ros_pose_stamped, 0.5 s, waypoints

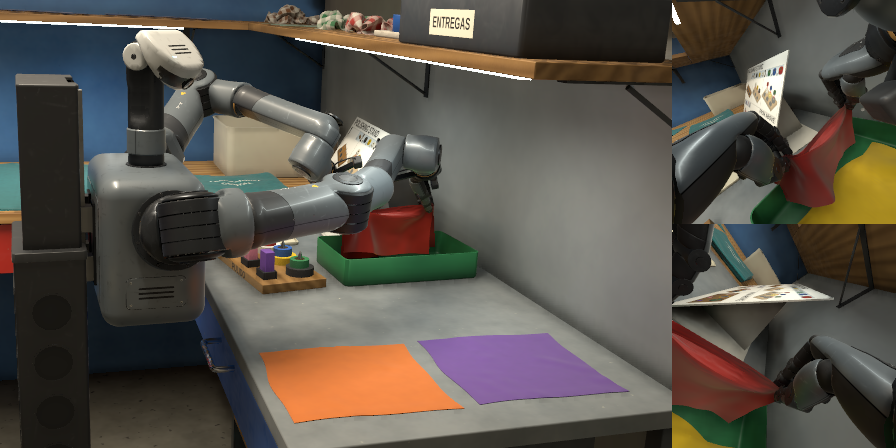R 713 253 131, 41 22 -88, 21 92 33, 0, tips 14 36 124, 24 49 124, 6 48 124, -14 43 56. L 537 253 117, 43 5 -90, -40 -89 -24, 0, tips 16 -48 120, 25 -61 125, 6 -62 122, -14 -43 57. Base. Camera -150 -1466 549, 34 91 -24, 94 -34 5
right_pose: {position: {x: 0.7131, y: 0.2527, z: 0.1313}, orientation: {x: 0.138, y: 0.961, z: 0.143, w: 0.193}}
right_gripper: {position: 0.0000}
right_thumb: {thumb_x: 0.0142, thumb_y: 0.0360, thumb_z: 0.1243}
right_index: {index_x: 0.0236, index_y: 0.0489, index_z: 0.1244}
right_middle: {middle_x: 0.0056, middle_y: 0.0480, middle_z: 0.1243}
right_ring: {ring_x: -0.0136, ring_y: 0.0432, ring_z: 0.0561}
left_pose: {position: {x: 0.5367, y: 0.2528, z: 0.1167}, orientation: {x: -0.948, y: 0.226, z: -0.210, w: 0.078}}
left_gripper: {position: 0.0000}
left_thumb: {thumb_x: 0.0157, thumb_y: -0.0477, thumb_z: 0.1199}
left_index: {index_x: 0.0248, index_y: -0.0614, index_z: 0.1246}
left_middle: {middle_x: 0.0056, middle_y: -0.0620, middle_z: 0.1223}
left_ring: {ring_x: -0.0136, ring_y: -0.0431, ring_z: 0.0565}
base: {forward: 0.0000, left: 0.0000, turn_left: 0.000}

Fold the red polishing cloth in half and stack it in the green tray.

right_pose: {position: {x: 0.7118, y: 0.2258, z: 0.1207}, orientation: {x: 0.137, y: 0.963, z: 0.132, w: 0.192}}
right_thumb: {thumb_x: 0.0213, thumb_y: 0.0719, thumb_z: 0.1075}
right_index: {index_x: 0.0218, index_y: 0.0309, index_z: 0.1161}
right_middle: {middle_x: 0.0056, middle_y: 0.0327, middle_z: 0.1148}
right_ring: {ring_x: -0.0134, ring_y: 0.0433, ring_z: 0.0561}
left_pose: {position: {x: 0.5348, y: 0.2258, z: 0.1075}, orientation: {x: -0.949, y: 0.225, z: -0.210, w: 0.068}}
left_thumb: {thumb_x: 0.0204, thumb_y: -0.0679, thumb_z: 0.1091}
left_index: {index_x: 0.0239, index_y: -0.0445, index_z: 0.1182}
left_middle: {middle_x: 0.0056, middle_y: -0.0535, middle_z: 0.1184}
left_ring: {ring_x: -0.0135, ring_y: -0.0431, ring_z: 0.0564}
base: {forward: -0.0002, left: 0.0000, turn_left: 0.000}
